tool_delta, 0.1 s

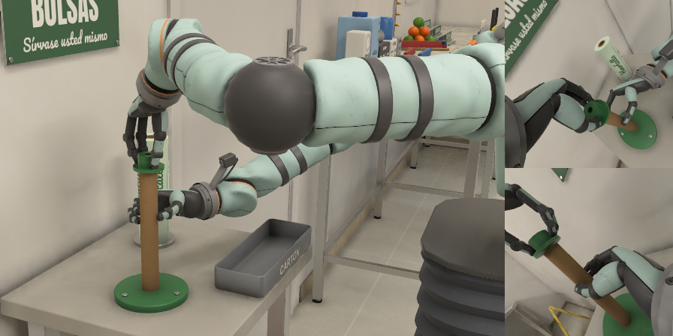R -152 382 987, -20 0 -98, -98 0 20, 22, tips 13 21 104, 18 55 105, 4 56 106. L -151 288 983, 0 100 -1, 66 -1 -75, 26, tips 10 -19 104, 18 -57 105, 4 -57 105. Base. Camera 519, 1 29 96, 100 -2 0

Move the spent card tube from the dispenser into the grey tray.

R500501499500500500485t501514496i499491497m500495498 L502497501500500446484t507486497i499508498m500501500 B500500500
